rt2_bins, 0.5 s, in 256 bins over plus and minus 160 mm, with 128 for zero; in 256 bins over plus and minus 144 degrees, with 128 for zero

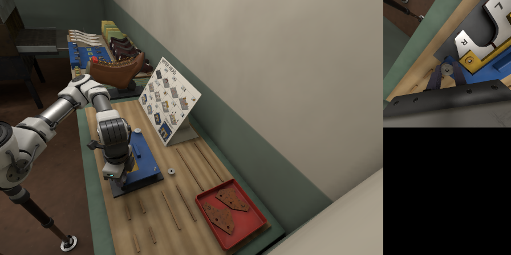R 527 -62 84, 0 0 -100, 48 88 0, 27. Base. Camera 533 -444 649, 39 65 -65, 91 -40 15

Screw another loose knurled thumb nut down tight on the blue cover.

0 127 128 128 128 128 136 158 128 128 128
